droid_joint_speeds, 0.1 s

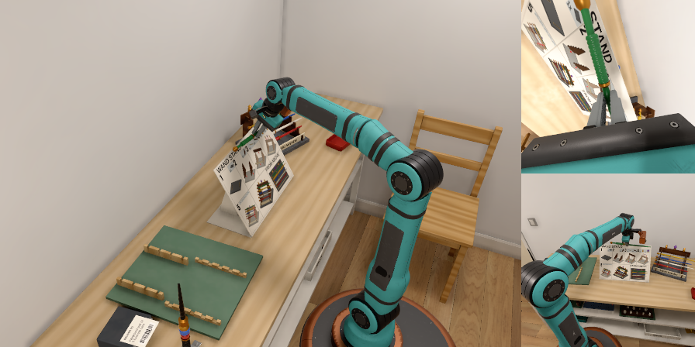R joints 24 -6 97 8 64 73, 642 -230 1064, 42 -6 -90, 89 -14 43, 9. Camera -17 1121 2004, 34 -72 -60, -90 -44 2

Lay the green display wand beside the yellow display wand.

[0.28, 0.26, -0.34, 0.09, 0.02, -0.18, 1.00]
